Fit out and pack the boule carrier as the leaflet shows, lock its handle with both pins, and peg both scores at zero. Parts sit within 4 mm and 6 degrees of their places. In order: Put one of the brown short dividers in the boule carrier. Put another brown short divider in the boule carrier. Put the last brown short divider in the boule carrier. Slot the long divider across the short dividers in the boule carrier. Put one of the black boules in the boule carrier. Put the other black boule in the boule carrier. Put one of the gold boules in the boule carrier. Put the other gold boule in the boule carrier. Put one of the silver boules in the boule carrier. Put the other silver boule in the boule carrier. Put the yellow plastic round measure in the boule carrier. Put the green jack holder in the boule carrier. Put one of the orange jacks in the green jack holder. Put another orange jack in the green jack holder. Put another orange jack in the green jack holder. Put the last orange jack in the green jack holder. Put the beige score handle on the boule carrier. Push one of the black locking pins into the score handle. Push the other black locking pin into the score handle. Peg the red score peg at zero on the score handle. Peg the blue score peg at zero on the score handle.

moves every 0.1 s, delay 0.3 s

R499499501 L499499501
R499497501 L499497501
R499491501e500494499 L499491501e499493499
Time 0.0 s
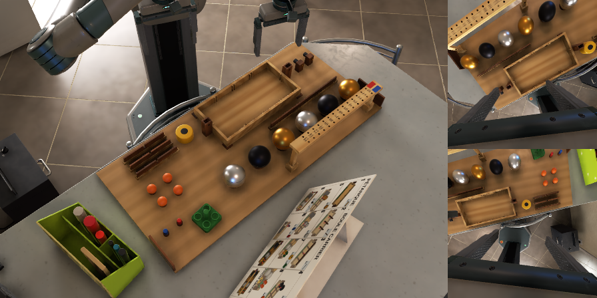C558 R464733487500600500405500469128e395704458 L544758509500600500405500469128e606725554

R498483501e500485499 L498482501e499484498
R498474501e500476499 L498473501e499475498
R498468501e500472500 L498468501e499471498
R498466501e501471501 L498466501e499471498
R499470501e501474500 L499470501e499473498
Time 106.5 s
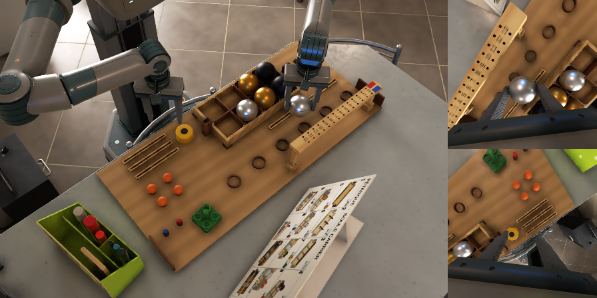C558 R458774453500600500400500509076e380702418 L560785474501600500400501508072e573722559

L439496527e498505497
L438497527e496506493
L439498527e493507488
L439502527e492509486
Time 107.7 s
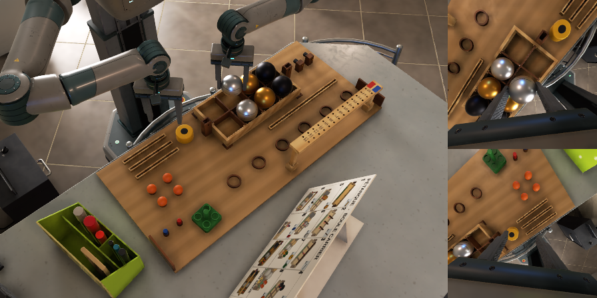C558 R458774452501600500400501509076e380702418 L508790496500600500400500508072e569730555

L499498501
hold
hold
L500502501
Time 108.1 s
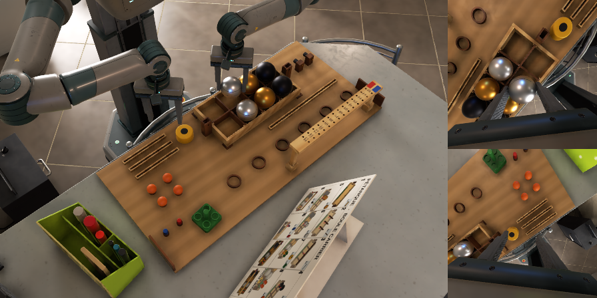C558 R458774452501600500400501509076e380702418 L508792497500600500400500508072e569731555

L500507501
L500512501
L500515501
L500516502
L500516502
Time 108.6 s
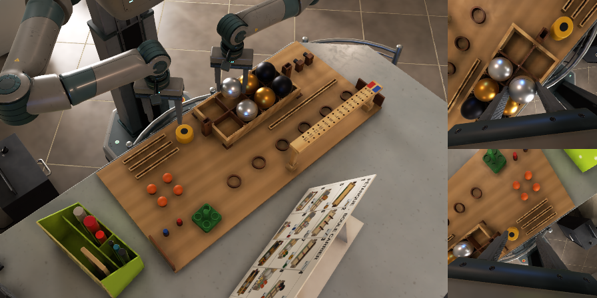C558 R458774452501600500400501509076e380702418 L508793496500600500400500508072e569732555

L500511502
L499507502
hold
L500499501
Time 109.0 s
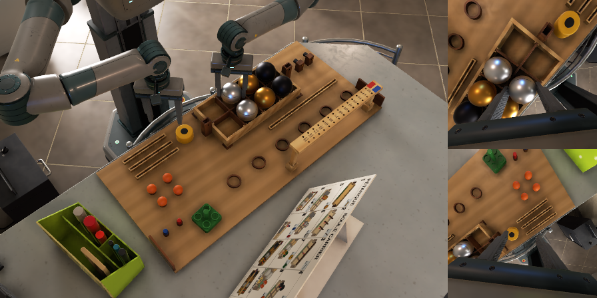C558 R458774452501600500400501509076e380702418 L508801496500600500400500508072e568737557

hold
hold
L500497501500500500500
L500499501500500500514
L500499501500500500507
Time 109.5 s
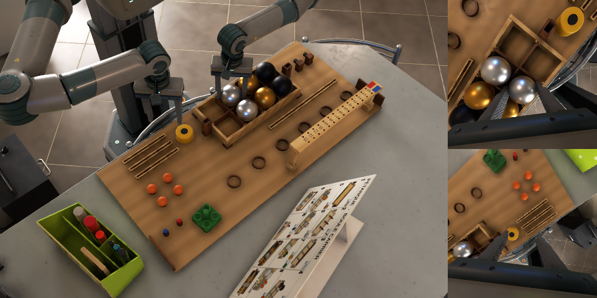C558 R458774452501600500400501509076e380702418 L508802497500600500400500508072e568738557

hold
hold
hold
hold
L499498501
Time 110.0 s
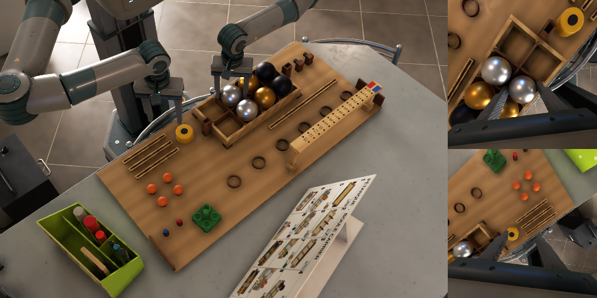C558 R458774452501600500400501509076e380702418 L508802496500600500400500508079e568738557

L499492501
R500499502 L499485501
R503503505 L500476502
R508509508 L502471501
R515523514500499501500 L513468496500503500500
R521537519 L527469490500507500500
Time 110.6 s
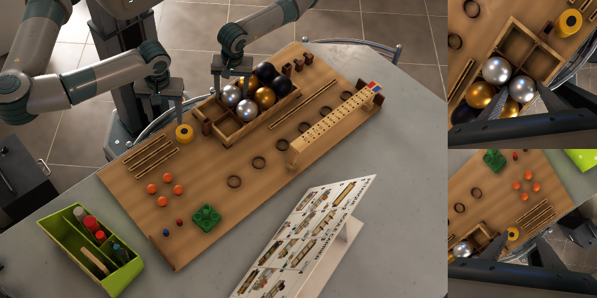C558 R458774452501600500400501509076e380702418 L508800496500600500400500508079e568737556

R524547522 L542474483500512500500
R523549521e536530503 L553480479500515500500e511477512
R517541516e528524504 L558485476500516500500
R510529510 L560487476500516500483
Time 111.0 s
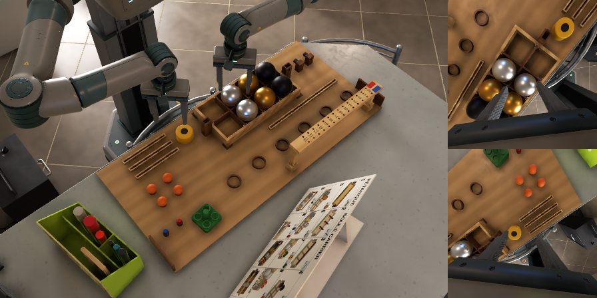C558 R464784457499600500400499508076e391709418 L514789494500600500401500513079e571728558

R504517506 L559487475500516500500
R500508502 L559487475499517499500
R499504501 L559487475499517499500
L560488475499517499500
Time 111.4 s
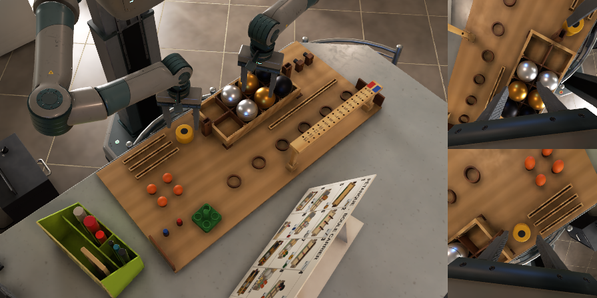C558 R469797462499600500400499508076e398716419 L534784486499600501405499532062e574722561

L560488475499516499500
L560488475499516499500
L560488475499516498500
L559488475499517498500e487486472
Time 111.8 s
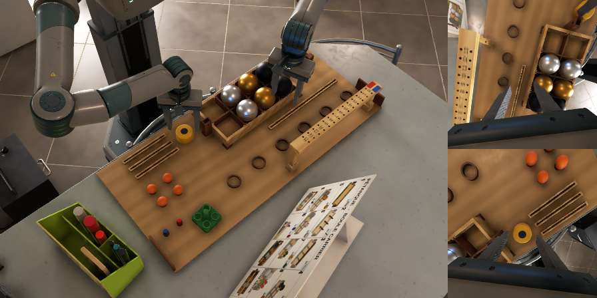C558 R469799462500600500400500508076e398717419 L552780478499600501413498549062e574718560

L557489475499517498500e483485467
L552491478499516498500e481486465
L539498484500512498500
L525503490
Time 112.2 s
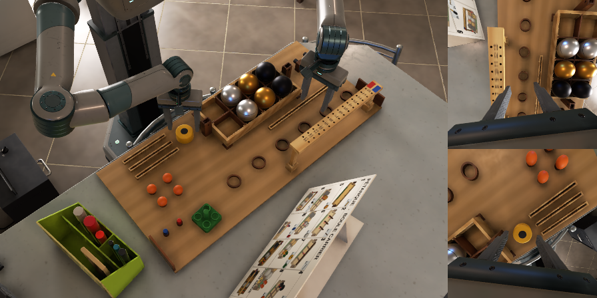C558 R469799462500600500400500508076e398717419 L577775468499600501426499567062e570713551

R500499501 L512506495
L504505499
L500503501499500499500
L499502502
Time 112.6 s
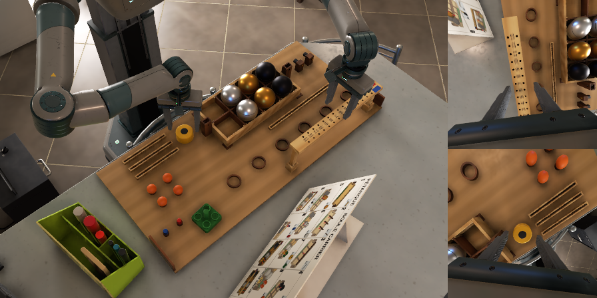C558 R469799462500600500400500508076e398717419 L589775462499600501435498576062e565710544

hold
hold
hold
hold
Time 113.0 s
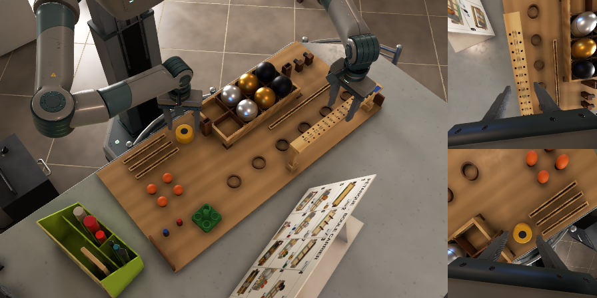C558 R470799462500600500400500508076e398717419 L590776462500600500436500577062e565711543

R499506501
R499513501
R499519501
R499519500 L499499501
R499513501
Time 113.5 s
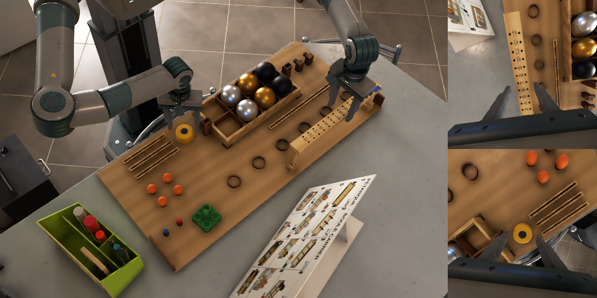C558 R470800462500600500400500508076e398717419 L590777462500600500436500577062e565711543

hold
hold
R499500501500500500460
R499499501500500500460
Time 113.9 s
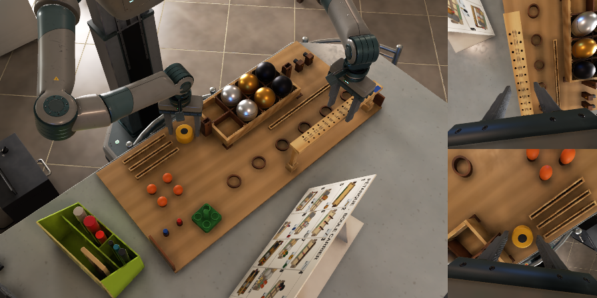C558 R469806462500600500400500508076e398721420 L590777461500600500436500577062e565712543

R500499501500500500460
R500499501500500500490
R500499501500500500490
R499499501500500500490
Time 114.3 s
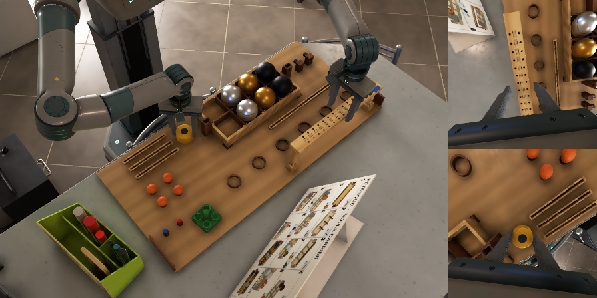C558 R469807462500600500400500508056e398722420 L590777461500600500436500577062e565711543

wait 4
R500493501
R500485501
R500470501
R500457502
R503447505
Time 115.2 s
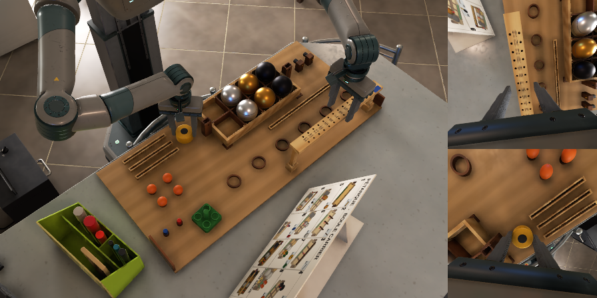C558 R469807462499600500400499508056e398721420 L590777461500600500436500577062e565711543

R509446510e514468500
R521458520e531473503
R532474530
R540494537
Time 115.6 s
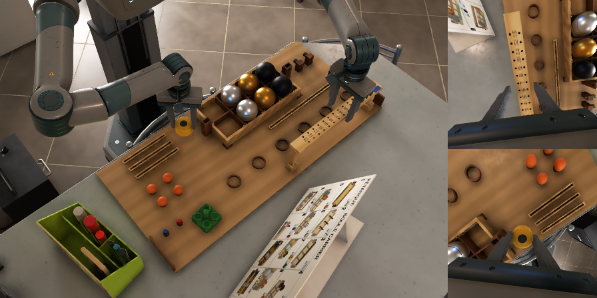C558 R470791463500600500400500508056e399711419 L590777461500600500436500577062e565711543

R542506539
R539518537
R533523533
R522522523
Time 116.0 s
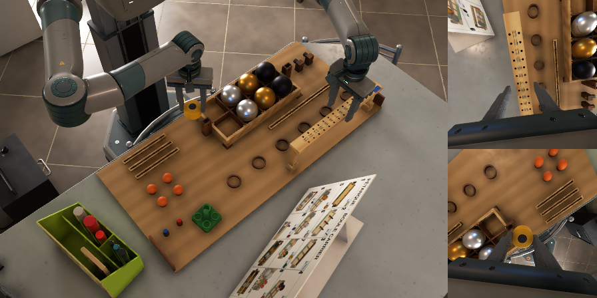C558 R479783471499600500400499508056e412707421 L590777461500600500436500577062e565712543

R511519512
R503512504
R500507501
R499503501
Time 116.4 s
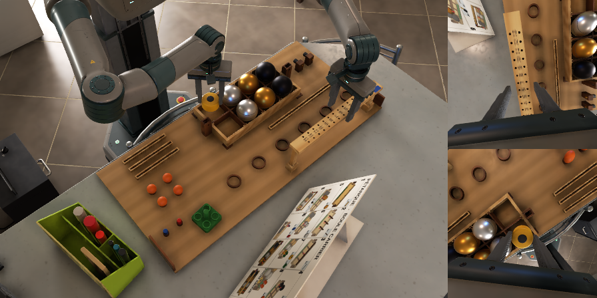C558 R492791483499600500400499508056e430714428 L591777462500600500436500577062e565712543

R499502501
hold
hold
hold
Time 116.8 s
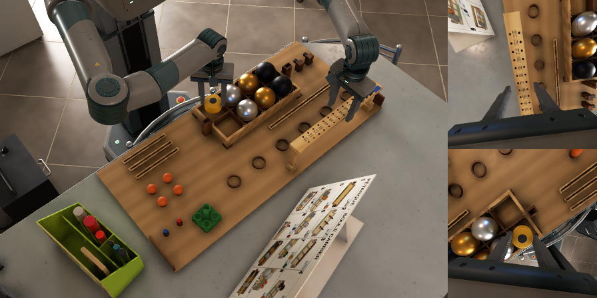C558 R493794484500600500400499508056e430716428 L590777461500600500436500577062e565712543

hold
hold
R498499500
R497499500
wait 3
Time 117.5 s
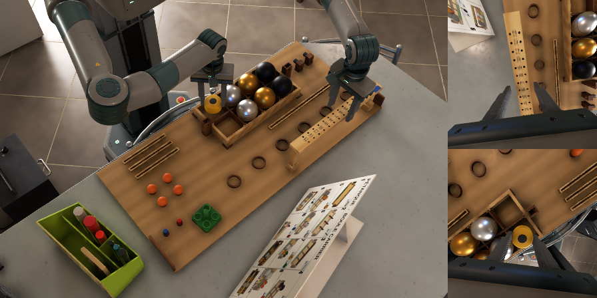C558 R493794483499600500400499508056e430716428 L591777462500600500436500577062e565712543

R499503501
R499508501499500499500
R499514500
R499517500
R499518501
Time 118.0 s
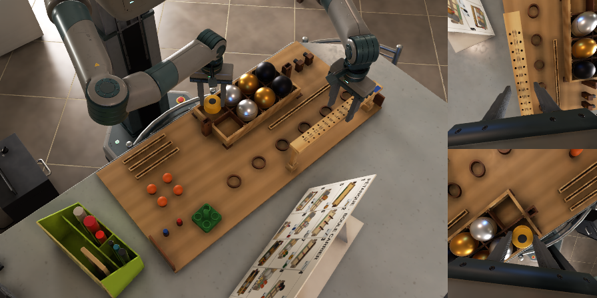C558 R492795483499600500400499508056e430716428 L591777462500600500436500577062e565712543

R499517501
R499513501
R499509500
hold
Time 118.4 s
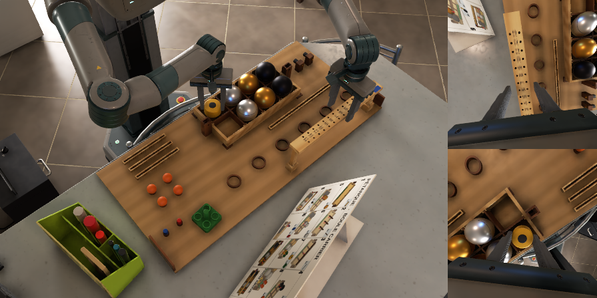C558 R492800483500600500400500508056e430720428 L591777462500600500436500577062e565712543

R499501501
hold
hold
R500499500500500500514
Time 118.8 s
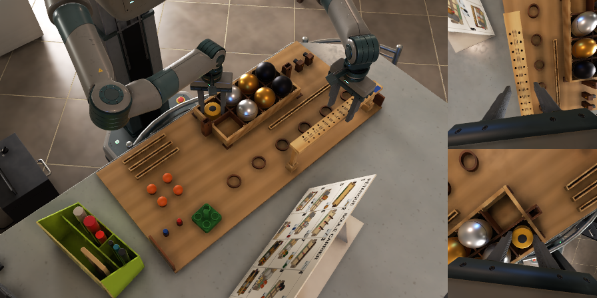C558 R492805483500600499400500508056e430723428 L591777462500600500436500577062e565712543

R500499500500500500505
hold
hold
R498495501
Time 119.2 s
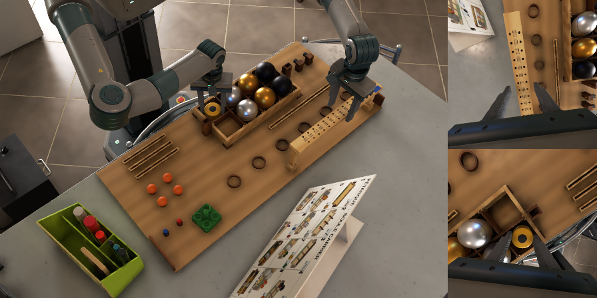C558 R493805483501600500400501508064e430723428 L591777462500600500436500577062e565712543

R498489501
R498477498e498483497
R498466494
R498461482
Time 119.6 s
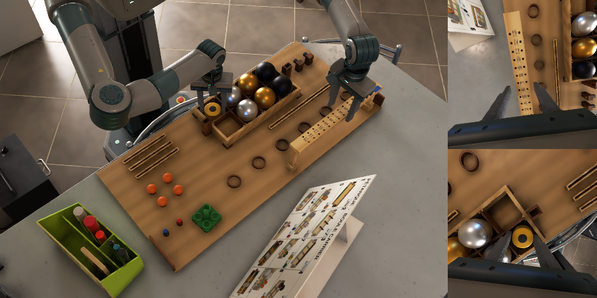C558 R492803484500600500400500508061e430722428 L591777462500600500436500577062e565712543

R497463466500501500500
R497472451500503500500
R496484440
R496493436500503500500
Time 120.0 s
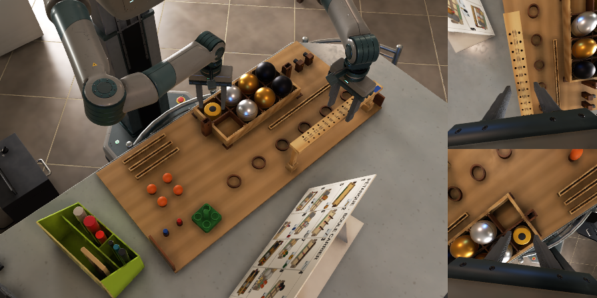C558 R492791478501600499400501508061e426713426 L591777462500600500436500577062e565712543

R496499434500503500500
R497501435500504500475
R496502435
R497503435499503500500
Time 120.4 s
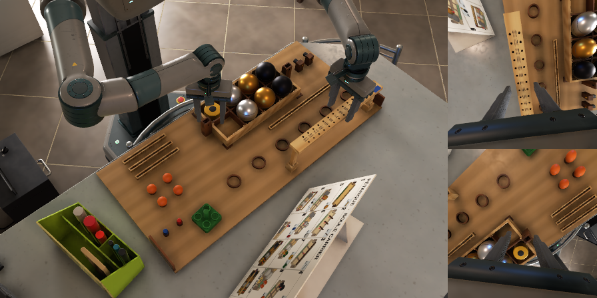C558 R491787459500600500401500512061e417710422 L590777461500600500436500577062e565712543

R496503435499503500500e490500498
R497502435499503500500
R497501435499503500500
R497502435499503500500
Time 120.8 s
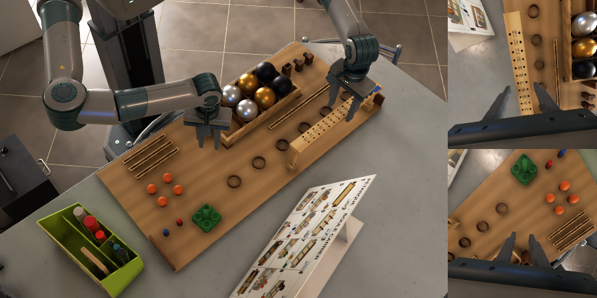C558 R491789435500600501401500515036e408711420 L590777461500600500436500577062e565712544

R497502435499503499500
R497502436499503499500
R497503438499504499500
R498505449
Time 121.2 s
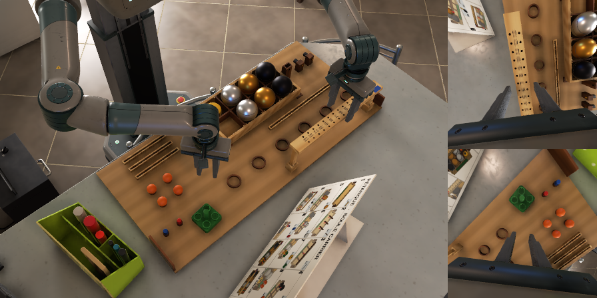C558 R490790412499600501402499519036e405711420 L590777461500600500436500577062e565711544

R499509465
R500509482
R500507494
R500503499
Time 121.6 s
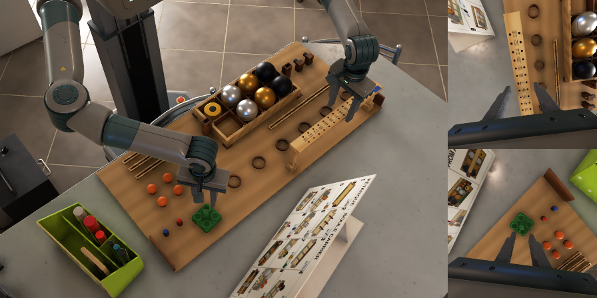C558 R489792390500600502403500523036e409713421 L590777461500600500436500577062e565711544

R499502501
hold
hold
hold
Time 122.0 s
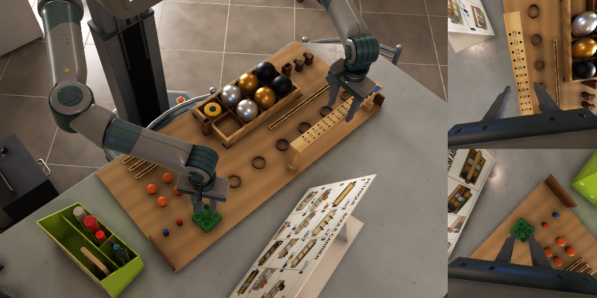C558 R489794388500600501403500523036e410714421 L590777461500600500436500577062e565711544

hold
hold
R500499502
R501499502
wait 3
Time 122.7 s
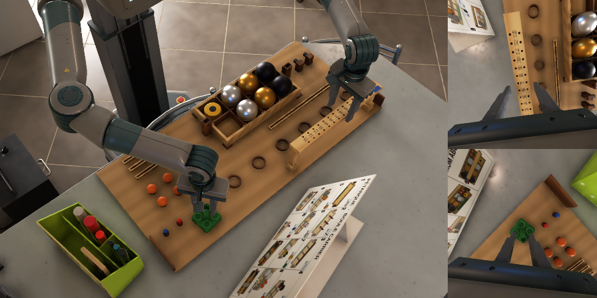C558 R489794388500600500403500523036e410714421 L590777461500600500436500577062e565711544

R499502502
R499507502
R499515502
R500520501
R500520501499500501500
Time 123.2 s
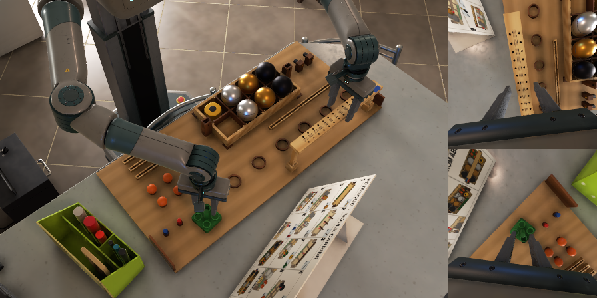C558 R489795388500600500403500523036e410715421 L590777461500600500436500577062e565711544

R500514501
R499508502
R499502502
hold
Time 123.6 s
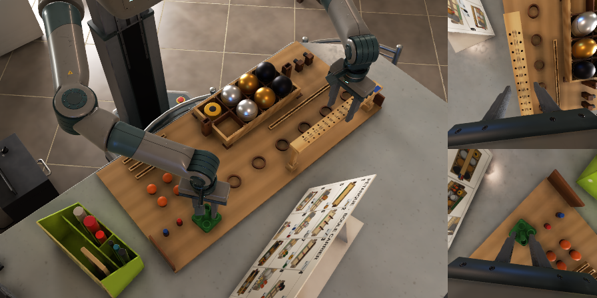C558 R489802388500600500403500523036e412718422 L590777461500600500436500577062e565711544

R499498501500500500464
hold
hold
hold
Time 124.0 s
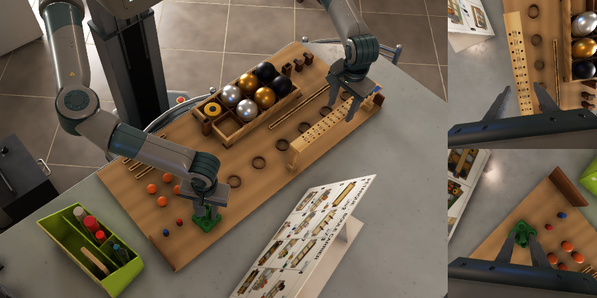C558 R489803388499600500403500523036e412719422 L590777461500600500436500577062e565711544

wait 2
R500493505
R502487510
R505480525500501500500
R508476540500502500500
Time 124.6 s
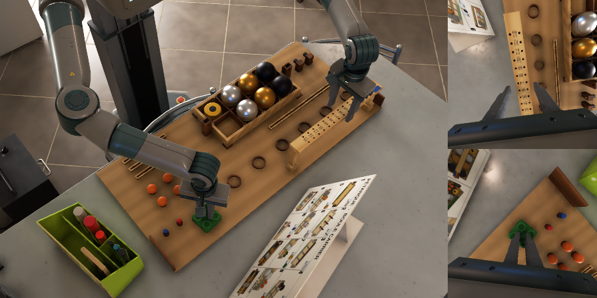C558 R489803388499600500403499523014e412719422 L590777461500600500436500577062e565711544

R510475553500502500500
R511474558501502500500
R512475561501502500500
R512475561501503500500
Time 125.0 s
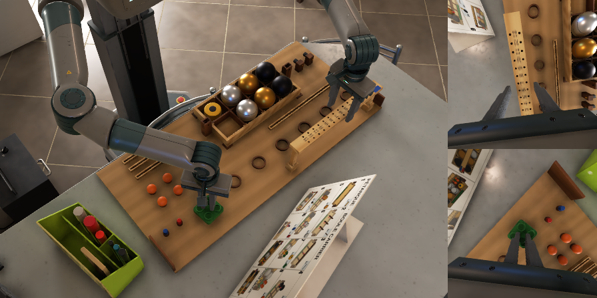C558 R491797397500600499403500524014e409715421 L590777461500600500436500577062e565711544

R512476562
R512476562501503501500
R512476562
R513475561501503500500
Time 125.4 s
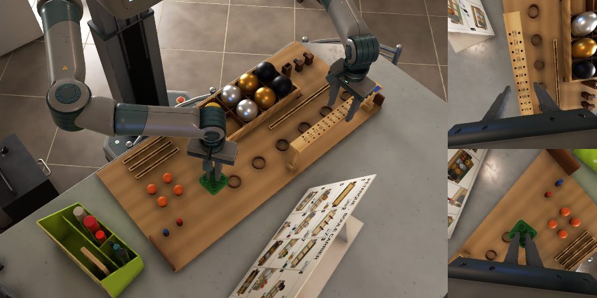C558 R495788418500600499404500527014e411711421 L590777461500600500436500577062e565711544

R512477562e525488507
R512479562501503500500e528489509
R512488563500503500500e532494511
R512500561500503500500e535502513
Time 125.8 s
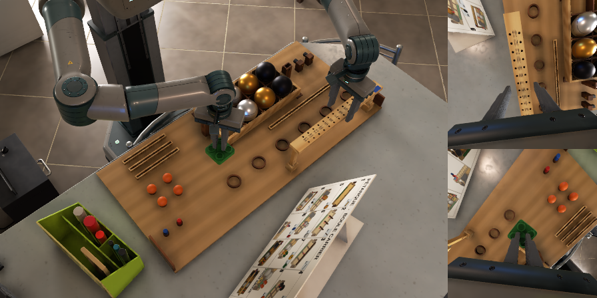C558 R500780439500600499405500530014e418706423 L590777461500600500436500577062e565711543

R510519551e530512512 Le496502494
R507533537501501500500
R503535522
R500528510
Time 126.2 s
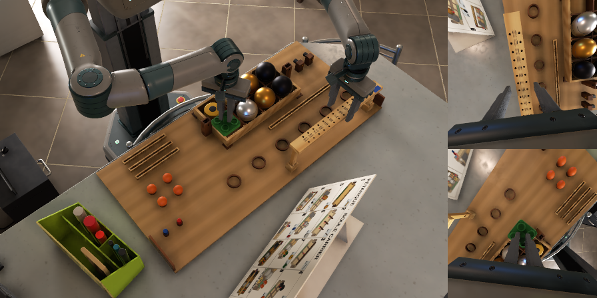C558 R504777461500600499406500534014e429705427 L590777462500600500436500577062e565711543

R499516503
R499508501
R499503501
R499502501
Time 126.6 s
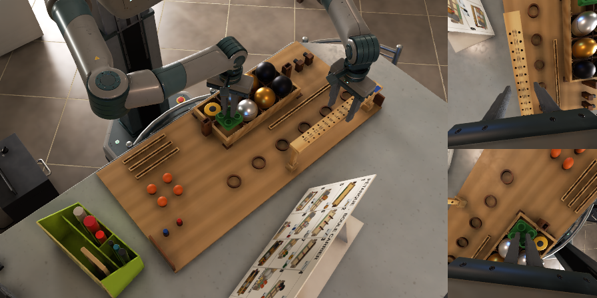C558 R506788468499600500406499534014e432711428 L591777461500600500436500577062e565711543

hold
hold
hold
hold
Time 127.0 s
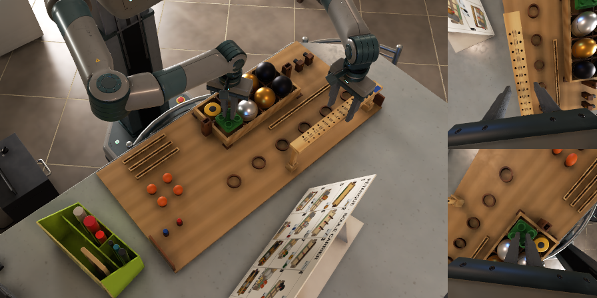C558 R506790468500600500406500534014e432713428 L591777462500600500436500577062e565711544

hold
R498499500
hold
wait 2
R498504501
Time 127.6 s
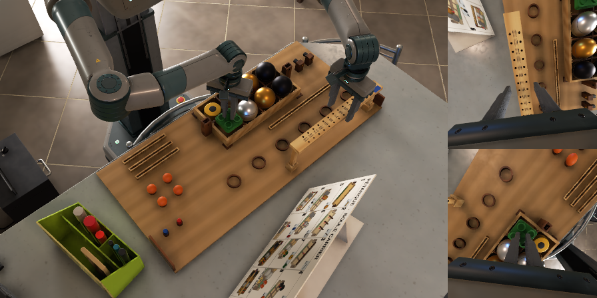C558 R506791468500600500406500534014e431713428 L591777462500600500436500577062e565711544

R498509501
R498514500
R499516500
R499518500
R499517501
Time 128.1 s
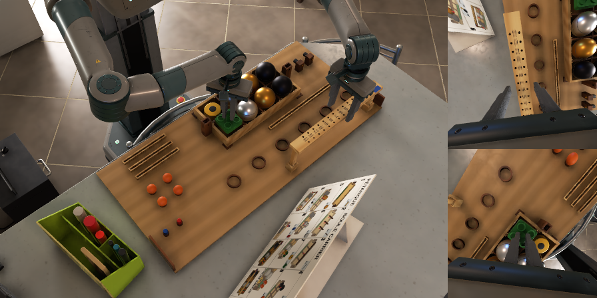C558 R506792468499600500406499534014e431714428 L591777462500600500436500577062e565711543

R499513501
R499509501
hold
hold
